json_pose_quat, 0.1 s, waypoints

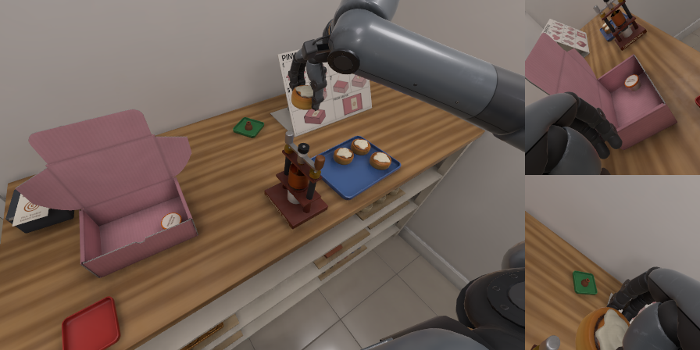R 580 -262 1187, 5 -7 -100, 99 13 4, 55, tips 17 9 124, 27 81 125, 6 81 124, -13 40 65. L 497 439 1077, 0 1 -100, -36 93 1, 32, tips 16 -22 123, 26 -71 124, 6 -70 125, -15 -71 121. Base. Head -17 47. Camera 126 -23 1466, 65 -19 -73, -29 -96 0
{"right": {"position": [0.580, -0.262, 1.187], "rotation": [0.040, 0.660, 0.750, -0.009], "gripper": 0.055, "thumb": [0.017, 0.009, 0.124], "index": [0.027, 0.081, 0.125], "middle": [0.006, 0.081, 0.124], "ring": [-0.013, 0.040, 0.065]}, "left": {"position": [0.497, 0.439, 1.077], "rotation": [0.003, -0.183, 0.983, 0.005], "gripper": 0.032, "thumb": [0.016, -0.022, 0.123], "index": [0.026, -0.071, 0.124], "middle": [0.006, -0.070, 0.125], "ring": [-0.015, -0.071, 0.121]}, "base": [0.000, 0.000, 0.000], "head": [-0.290, 0.824]}

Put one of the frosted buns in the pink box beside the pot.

{"right": {"position": [0.572, -0.116, 1.167], "rotation": [0.040, 0.547, 0.836, -0.004], "gripper": 0.053, "thumb": [0.017, 0.011, 0.124], "index": [0.027, 0.080, 0.125], "ring": [-0.013, 0.040, 0.064]}, "left": {"rotation": [0.001, -0.180, 0.984, 0.003], "gripper": 0.031, "index": [0.025, -0.069, 0.124], "middle": [0.006, -0.070, 0.124]}, "head": [-0.289, 0.824]}
